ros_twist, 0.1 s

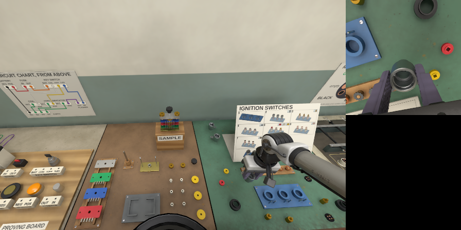R 511 -341 102, 1 0 -100, 8 100 0, 35. Base. Camera 254 -4 684, 75 -4 -66, -5 -100 0

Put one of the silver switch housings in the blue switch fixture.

twist: {linear: {x: -0.033, y: -0.064, z: 0.001}, angular: {x: -0.03, y: 0.00, z: 1.63}}
gripper: {position: 0.027}
cmd_vel: {linear: {x: 0.000, y: 0.000}, angular: {z: 0.00}}
